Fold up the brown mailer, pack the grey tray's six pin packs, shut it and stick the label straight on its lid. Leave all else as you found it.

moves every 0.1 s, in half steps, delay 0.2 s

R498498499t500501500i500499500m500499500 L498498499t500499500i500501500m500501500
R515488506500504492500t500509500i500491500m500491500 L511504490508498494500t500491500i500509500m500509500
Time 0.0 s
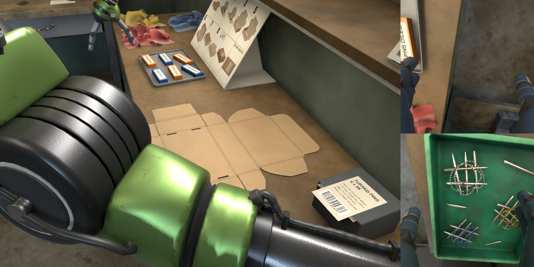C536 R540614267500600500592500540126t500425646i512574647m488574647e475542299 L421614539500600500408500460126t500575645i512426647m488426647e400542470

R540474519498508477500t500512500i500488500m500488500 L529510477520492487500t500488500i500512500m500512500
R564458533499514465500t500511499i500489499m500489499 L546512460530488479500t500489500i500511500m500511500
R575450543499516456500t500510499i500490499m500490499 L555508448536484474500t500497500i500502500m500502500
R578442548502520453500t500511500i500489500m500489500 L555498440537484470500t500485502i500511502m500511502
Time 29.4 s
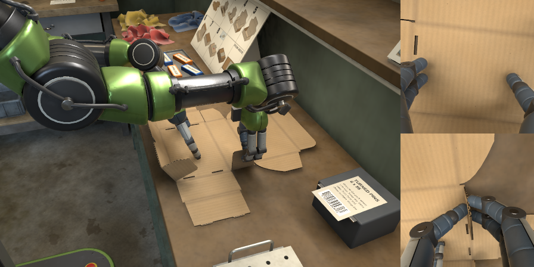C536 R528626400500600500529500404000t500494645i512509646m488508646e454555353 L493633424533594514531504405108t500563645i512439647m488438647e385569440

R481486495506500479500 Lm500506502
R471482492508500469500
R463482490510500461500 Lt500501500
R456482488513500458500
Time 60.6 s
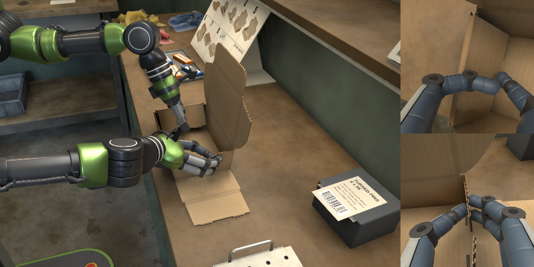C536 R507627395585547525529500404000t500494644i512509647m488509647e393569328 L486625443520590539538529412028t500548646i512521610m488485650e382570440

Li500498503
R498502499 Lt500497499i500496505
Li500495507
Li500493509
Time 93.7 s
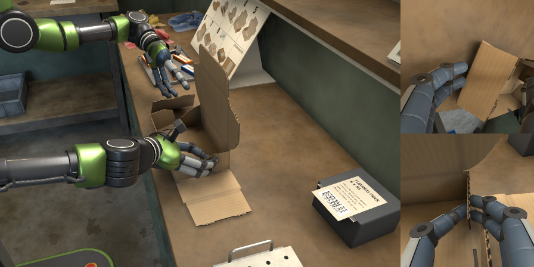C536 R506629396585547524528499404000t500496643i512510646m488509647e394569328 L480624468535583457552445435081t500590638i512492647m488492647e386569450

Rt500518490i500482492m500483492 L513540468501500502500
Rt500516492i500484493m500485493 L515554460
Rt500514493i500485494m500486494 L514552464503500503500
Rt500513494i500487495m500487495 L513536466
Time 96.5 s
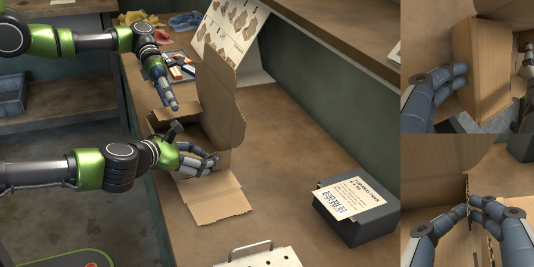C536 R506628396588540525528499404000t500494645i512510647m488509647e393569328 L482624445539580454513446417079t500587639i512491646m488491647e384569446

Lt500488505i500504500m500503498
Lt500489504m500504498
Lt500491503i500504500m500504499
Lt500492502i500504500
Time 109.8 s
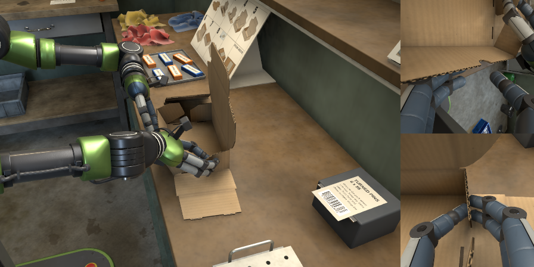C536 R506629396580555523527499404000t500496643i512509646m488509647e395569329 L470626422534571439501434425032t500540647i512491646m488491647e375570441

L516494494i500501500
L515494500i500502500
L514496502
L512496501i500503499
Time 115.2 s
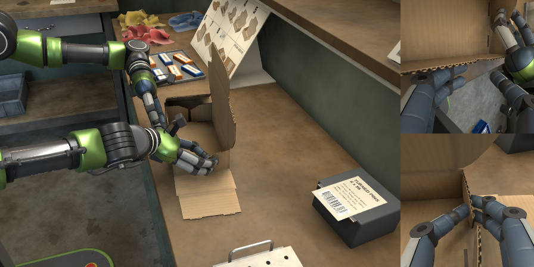C536 R506629397587549506512491401000t500496643i512509646m488509647e396569327 L475624423534571438501434425031t500540647i512493647m488491647e379570442

R496518499498500493500t500520489i500480491m500480490 Li500498500
R498516499498500491500t500517491i500483492m500482492 Li500495502
R498512499499500489500t500514493i500485494m500484493 Li500494503
R500508500499500487500t500512494i500486494m500486493 Li500494503
R499504502502500486500t500511495i500487495m500487494 Li500493503
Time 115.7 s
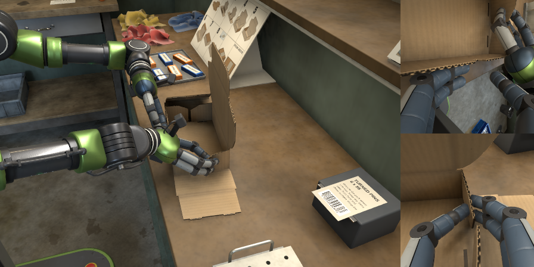C536 R506629396587549506512491401000t500496643i512509646m488510647e396569327 L475624423534571438501434425031t500540647i512494645m488491647e379570442

R501500502500498484500i500488495 Li500493502
R501498504500498484500t500510496m500487495 L500502500i500496502
Ri500489495m500488495 L492502498i500501500
Rt500510496 L477504508i500504498
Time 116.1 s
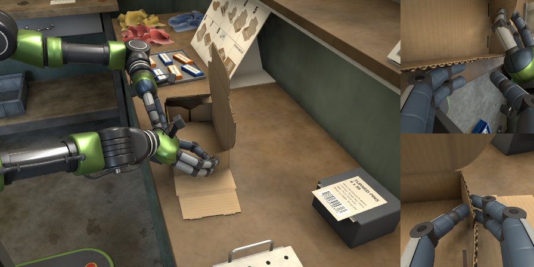C536 R506629396589546507511493401000t500496643i512510647m488511647e396569327 L475624423534571438501434425033t500540647i512488648m488491647e379570442

Rt500509496i500489496 L459504522i500505498
L458504526
hold
R501500502i500489495
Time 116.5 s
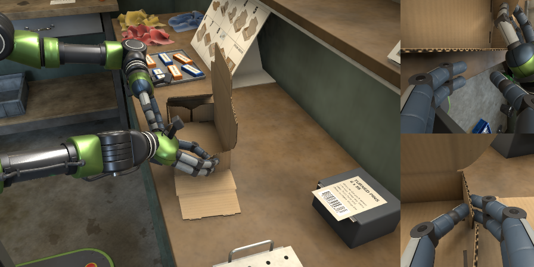C536 R506629396590544507511493401000t500496644i512510647m488510647e396569326 L471625425534571438501434425032t500540647i512491647m488491647e377570442

Rm500489496
hold
hold
hold
hold
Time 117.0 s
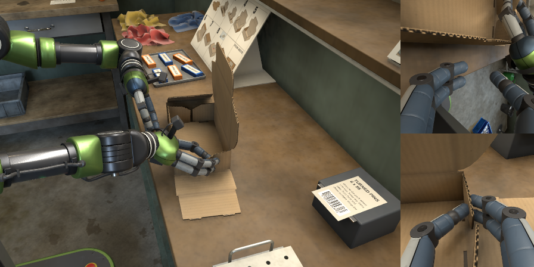C536 R506629396590543507512493401000t500495644i512510647m488510647e396569326 L469625426534571438501434425031t500540647i512492647m488491647e375570441

L498500501
hold
hold
L498500499
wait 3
L485496541500502500500
L470492583
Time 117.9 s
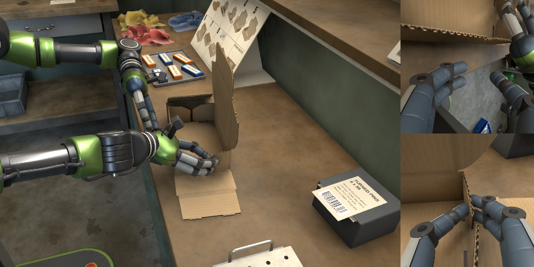C536 R506629396590543507512493401000t500495644i512510647m488510647e396569327 L468625427534571438501434425031t500540647i512492647m488491647e375570441

L466490621501502502500
L473490633502498507500
L505490636508490517500
L538490630510482523500
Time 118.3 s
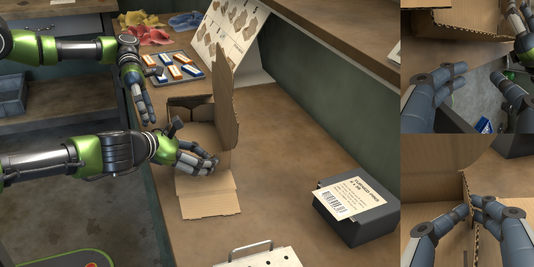C536 R506629396590543507512493401000t500495644i512510647m488510647e396569327 L465624436534571438501434425031t500540647i512492647m488491647e376570441

L564490625513476530500
L581490615515474531500
L595494587512476524500
L607498557508482517500
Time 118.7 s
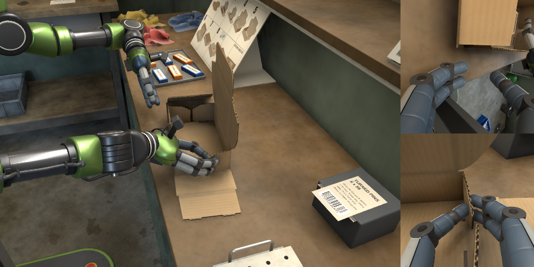C536 R506629396590543507512493401000t500495644i512510647m488510647e396569327 L468623457530577443513438423031t500540647i512492647m488491647e385569449

L616502529506486508500
L615502512503490503500
L584502502
L548500498
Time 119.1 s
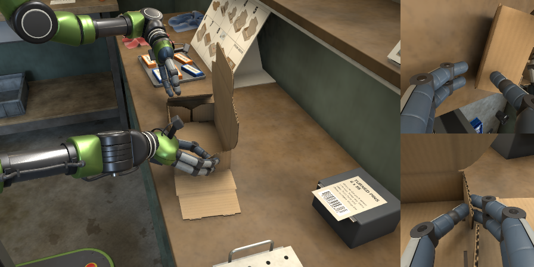C536 R506629396590543508512493401000t500495644i512510647m488510647e395569326 L484622469527582450528444422031t500540647i512492647m488491647e398565459

hold
L504498499
hold
hold
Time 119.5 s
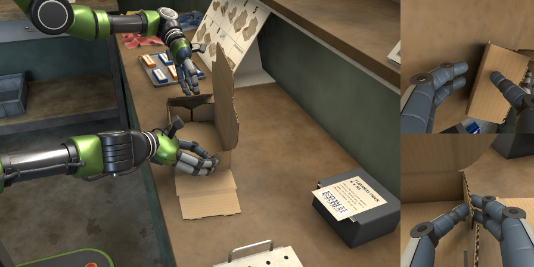C536 R506629396590543508512493401000t500495644i512510647m488510647e395569326 L495623469528583452530444423031t500540647i512492647m488491647e406562462

Lt500507499
Lt500523499
Lt500519500
Lt500515500
Lt500512499
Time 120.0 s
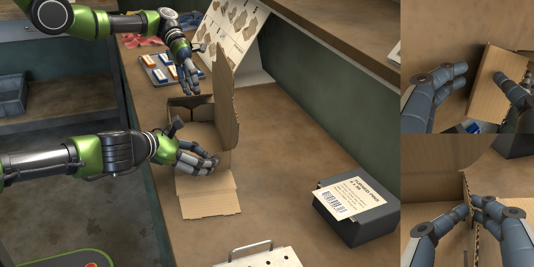C536 R506629396590543507512493401000t500495644i512510647m488510647e396569327 L495623469528583452530445422040t500549646i512492647m488491647e406562462

Lt500512499
Lt500512498
Lt500512497
Lt500511496
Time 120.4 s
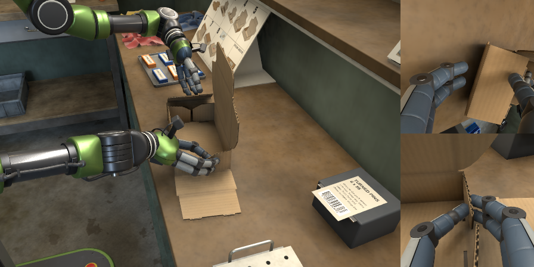C536 R506629396590543507512493401000t500495644i512510647m488510647e396569327 L495623469528583452530445422060t500569646i512492647m488491647e406562462

hold
hold
L510514478503506488500
L522528456505512474500
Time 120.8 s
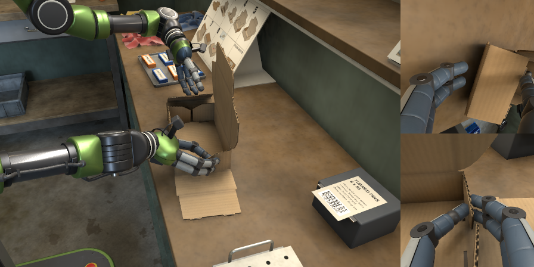C536 R506629396590543507512493401000t500495644i512510647m488510647e396569327 L495623469528583452530445422073t500582642i512492647m488491647e406562462

L526530443507518465500
L524522442510520463500
L513506450511520466500
L507492456511520468500
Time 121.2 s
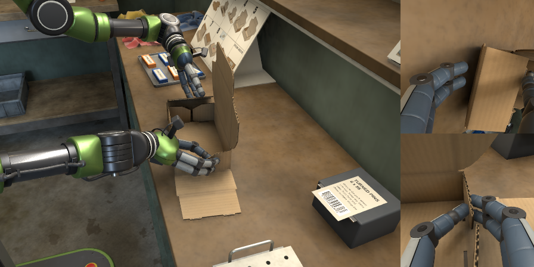C536 R506629396590543507512493401000t500495644i512510647m488510647e396569327 L497626464534581452521444420074t500583641i512492647m488491647e406562461

L503484464512522470500
L501484465512522472500
L501486467511520476500
L500490469510516480500
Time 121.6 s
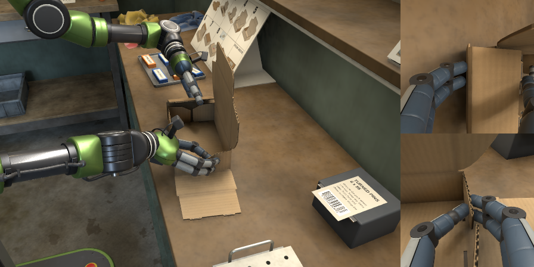C536 R506629396590543507512493401000t500495644i512510647m488510647e396569327 L500626457543577452501447415075t500583641i512492647m488491647e405563458

Ri500488494m500490496 L499494479506510485500i500502499
Li500504498
Li500505498m500501499
Li500506498m500502499
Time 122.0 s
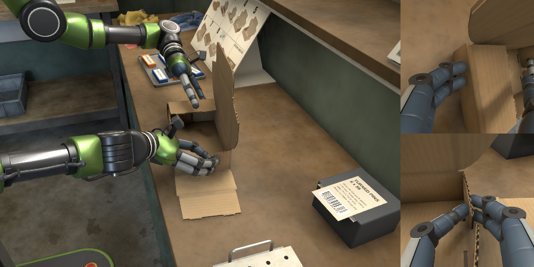C536 R506629396590543507512493401000t500495644i512510647m488510647e396569327 L500624453548574452487452413075t500583641i512491647m488491647e403564456

hold
hold
Li500503499m500500501
Lt500495503i500503499m500500501
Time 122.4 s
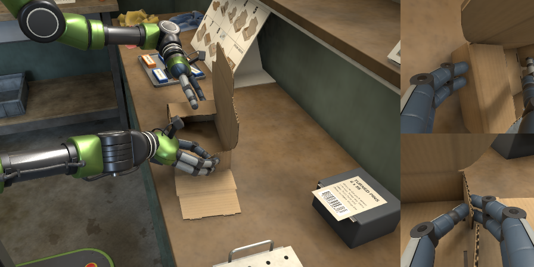C536 R506629396590543507512493401000t500495644i512510647m488510647e396569327 L500624452548573452486453413073t500583641i512493646m488492646e403564456

Lt500490503
Lt500482506
Lt500481505m500500499
Lt500480504
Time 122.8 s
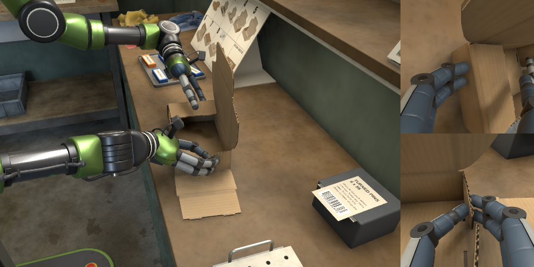C536 R506629396590543507512493401000t500495644i512510647m488510647e396569327 L500624452548573452486453413069t500579644i512494646m488492647e403564456

Lt500483501
Lt500486499
Lt500487498
Lt500486497
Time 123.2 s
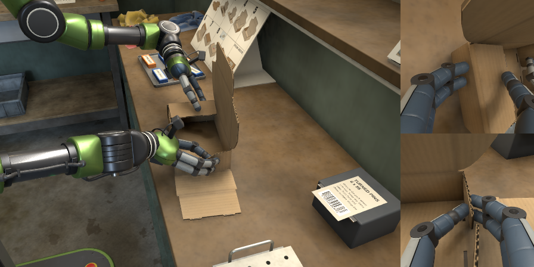C536 R506629396590543507512493401000t500495644i512510647m488510647e396569327 L500624452548573452486453413045t500555649i512494646m488492646e403564456

Lt500484496i500502498
Lt500483495
Lt500483494
Lt500486496i500503499
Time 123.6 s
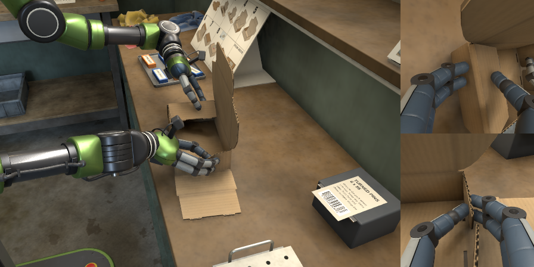C536 R506629396590543507512493401000t500495644i512510647m488510647e396569327 L500624452548573452486453413030t500540646i512493646m488492646e403564456

Lt500494500i500505500m500500501
hold
hold
L502502494513494499500t500512503i500501499m500501499
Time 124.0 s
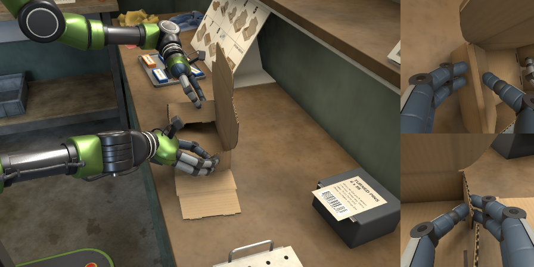C536 R506629396590543508512493401000t500495644i512510647m488510647e396569327 L500624452548573452486453413020t500529642i512492646m488491647e403564456

L501504490525486498500t500519503i500501498
L502504486536480497500t500521502i500501497
L500502485538478496500t500507501i500502498
L499502487539478494500t500494500m500499501
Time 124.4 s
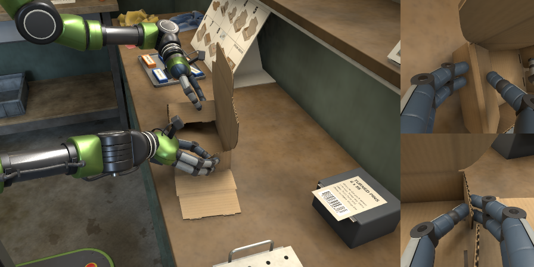C536 R506629397590543508512493401000t500495644i512510647m488510647e396569327 L500624452550575457488457411029t500539646i512493646m488492646e401565454

L499504487539476494500t500488499i500502501
L499506489539476492500t500481497i500503502
L499508489537476491500t500479495i500505502
L500506494527482493500t500481494i500506501m500502499
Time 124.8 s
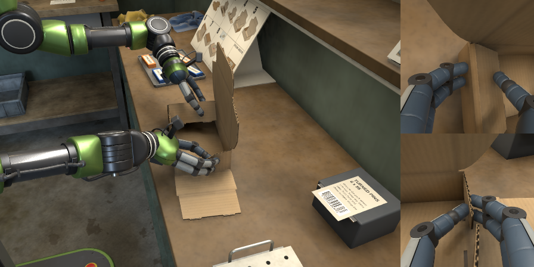C536 R506629396590543507512493401000t500495644i512510647m488510647e396569327 L500625451555581480499477403034t500543646i512493645m488491647e391568447

Lt500489496i500507499m500503498
hold
hold
hold
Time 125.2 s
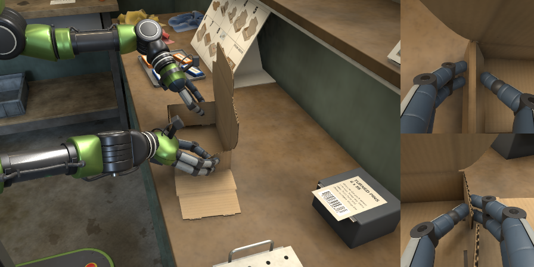C536 R506629396590543507512493401000t500495644i512510647m488510647e396569327 L500626450559580499509493401016t500525642i512492649m488492647e384570443

hold
Lt500515501i500497498m500500501
Lt500523501i500493499
Lt500525500i500491499
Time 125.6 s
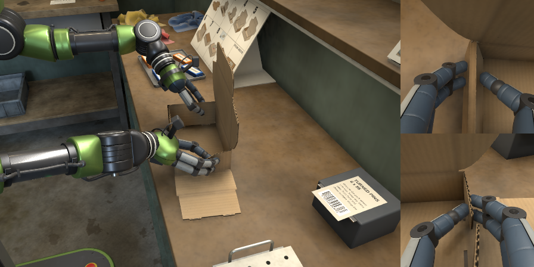C536 R506629396590543507512493401000t500495644i512510647m488510647e396569327 L500626450560580500510493401015t500525641i512493649m488492646e384570443

Rm500491497 Lt500520498i500498497m500502500
Lt500502499i500504498m500504498
Lt500488500i500507499m500505497
Lt500483501m500506496
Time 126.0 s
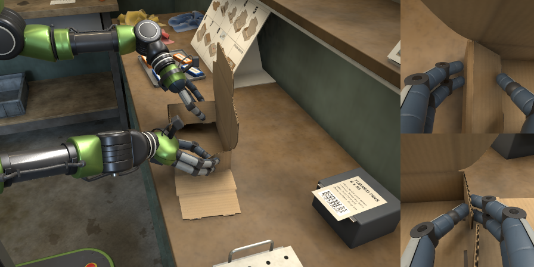C536 R506629396590543507512493401000t500495644i512510647m488510647e396569327 L500626450560580500509493401045t500551642i512486647m488490648e384570443

Lt500477499i500504500m500507496
Lt500477498i500506500
Lt500477497i500508500m500507498
Li500509499m500506499
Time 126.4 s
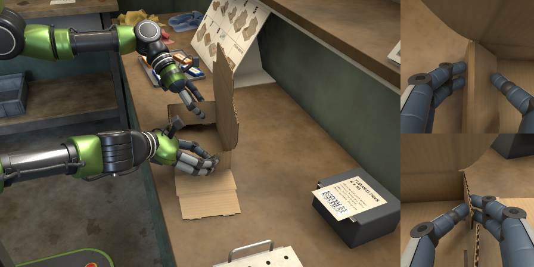C536 R506629396590543507512493401000t500495644i512510647m488510647e396569327 L500626450560580500509493401028t500537642i512491646m488492646e384570443

Lt500496500i500509497
Lt500511502i500509495m500504500
hold
Lt500515500i500499498m500498500
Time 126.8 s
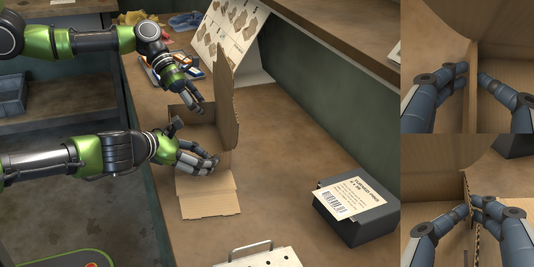C536 R506629396590543507512493401000t500495644i512510647m488510647e396569327 L500626450560580500509493401010t500520641i512494648m488493646e384570443

L499502496502500499500t500516498i500498497m500496499
L499512496509496490500t500515498i500497498m500495499
L497522495513492481500t500509499i500499498m500496499
L497530495515490475500t500498500i500502499m500499500
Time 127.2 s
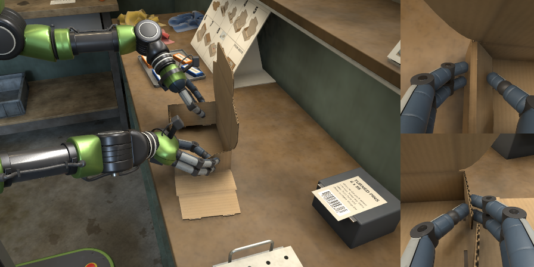C536 R506629396590543507512493401000t500495644i512510647m488510647e396569327 L500626450560580500509493401028t500538642i512493646m488492647e384570443

L497530497514492473500t500485501i500504501m500502501
L496522499t500479501i500508501
Lt500480500i500510500
Lt500480499i500510500m500502500
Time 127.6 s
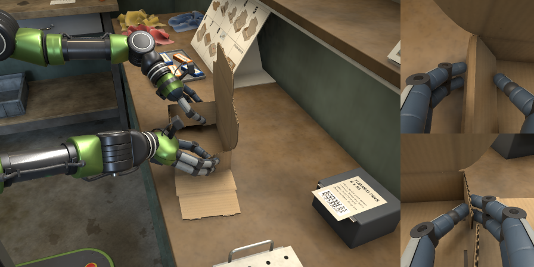C536 R506629396590543507511493401000t500495644i512510647m488510647e396569327 L500629450568573508513499401034t500541642i512491645m488489646e379570442

L501502498501500498500t500489499i500510498
L501502498t500501500i500510496
hold
hold
